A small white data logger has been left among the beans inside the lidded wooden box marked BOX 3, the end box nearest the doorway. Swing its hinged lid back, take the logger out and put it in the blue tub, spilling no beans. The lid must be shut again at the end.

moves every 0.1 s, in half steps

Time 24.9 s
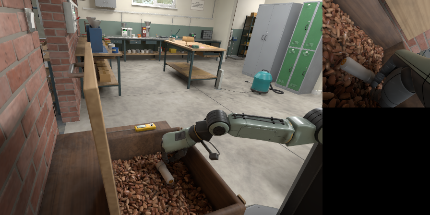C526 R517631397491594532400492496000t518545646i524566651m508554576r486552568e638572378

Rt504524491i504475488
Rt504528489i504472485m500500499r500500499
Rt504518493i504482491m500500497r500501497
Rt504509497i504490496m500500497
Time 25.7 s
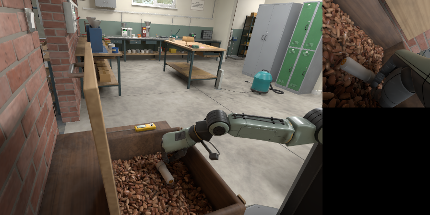C526 R517631397491594532400492496000t518546646i524565650m508554575r486552566e638572378

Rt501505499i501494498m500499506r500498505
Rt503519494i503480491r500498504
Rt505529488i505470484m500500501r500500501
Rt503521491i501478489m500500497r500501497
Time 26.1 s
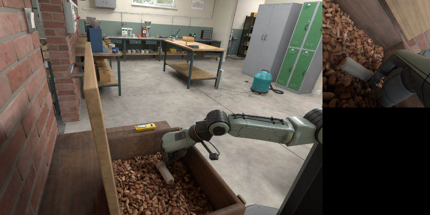C526 R517631397491594532400492496000t518552644i529559648m508553580r486550571e638572378

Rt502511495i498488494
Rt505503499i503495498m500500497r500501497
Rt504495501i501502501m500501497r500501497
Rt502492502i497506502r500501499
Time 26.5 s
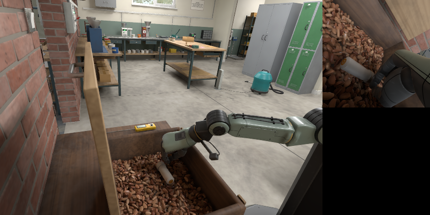C526 R517631397491594532400492496000t516551644i527561649m508554576r486552567e638572378

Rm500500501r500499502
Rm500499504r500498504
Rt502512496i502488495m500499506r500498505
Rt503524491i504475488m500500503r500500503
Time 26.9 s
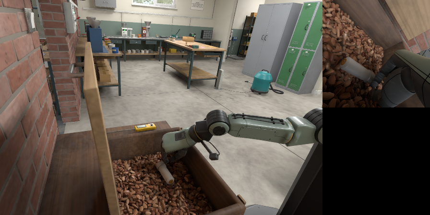C526 R517631397491594532400492496000t518547645i525563650m508553579r486550570e638572378

Rt504528489i504472486m500500499r500501500
Rt504520492i504479490m500500497r500501497
Rt504512496i504487495m500500497
Rt503503498i503495498m500500497r500501497
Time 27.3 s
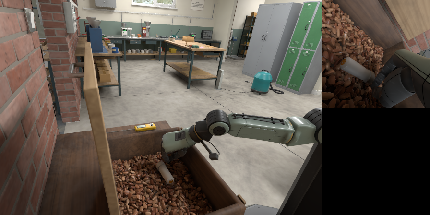C526 R517631397491594532400492496000t516551645i523561649m508553578r486551569e638572378

R500488500500498500500t503500499i502498499m500500499r500500499
R501466496498494498500t501486502i497512502m500499505r500499504
R500450490493488495500t500471503i498527504m500499511r500500508
R499448484490480492500t500469503i496531502m500501510r500498510
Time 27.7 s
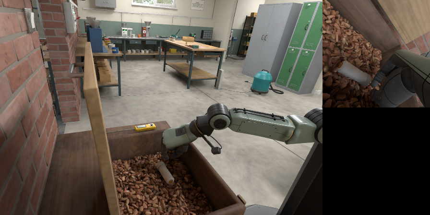C526 R517625396491595529401493492005t518538647i524573651m508552582r486550572e638572378

R497452476488474490500t501480501m500501508r500498508
R495462466486470491500i497509498
R495470460486472491500t501499500
R495478460488474490500i499500499
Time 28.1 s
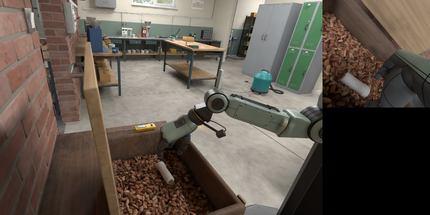C526 R516616388492598519404498472036t519518648i520594651m508553589r486548579e633571379

R495484460490480492500t500501501i499499500
R494486462492486493500
R496492472495492497500t501501501i500499500
hold
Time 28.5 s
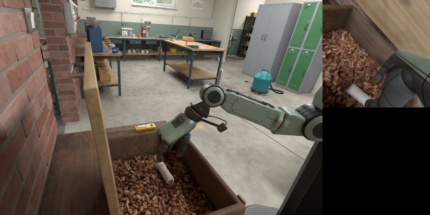C526 R516613381495599513408500461035t519519649i520593651m508553589r486548580e629570380

Rt501501500
R500498500t500501500i499499500
Rt500501500
Ri500499500
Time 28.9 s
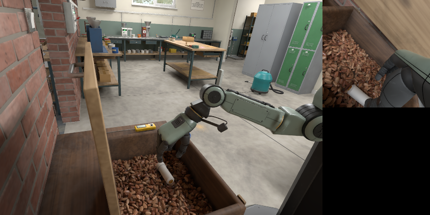C526 R516613380494599512408500461033t519520649i519592650m508553589r486548580e629570379

hold
hold
hold
hold
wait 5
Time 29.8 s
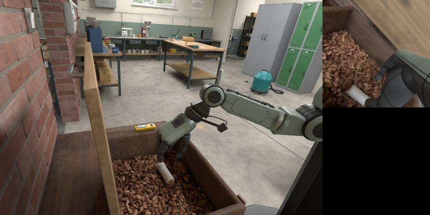C526 R516613380494599512408500461033t519520649i520592650m508553589r486548580e629570380

R503518495502500500500
R504538489504502501500
R505548487507502503500
R506550489507504503500
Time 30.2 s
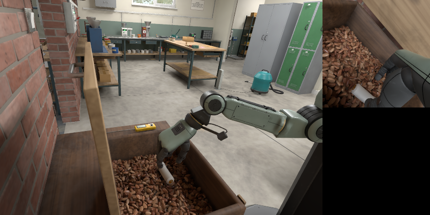C526 R516620379494599515408500462033t519520649i520592650m508553589r486548580e631570378

R504550491505504503500
R503548495505502503500t500502500i500497500
R502544500
R500538502t500507499i500493499m500499498r500500499
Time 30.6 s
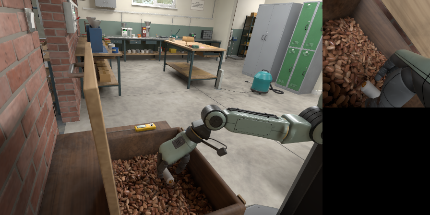C526 R517630377493598519407500463031t519522649i520589650m508553589r486548580e633571378

R498530502t500502500i500497500m500499500r500500501
R498524502t500504500i500495500
R500514500t500503500r500500501
Rt500504500
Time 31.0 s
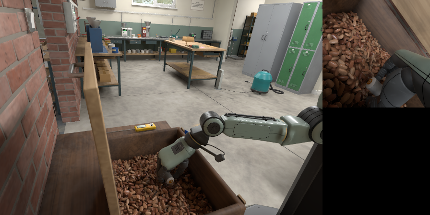C526 R516636378493598519407500463023t520526649i520584650m508552589r486548580e632571378

Ri500495499r500500499
Rt500508499i501490498m500500497r500500496
Rt500501500i500497500m500501500r500500499
Rr500500501
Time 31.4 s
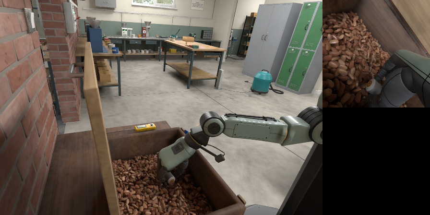C526 R516636378493598519407500463016t519530648i520579649m508552587r486548578e632571378

Rt500505499i500496499m500500501r500500501
Rt501513497i502488497m500500497r500501497
Rt502518496i503483495r500500496
Rm500500496
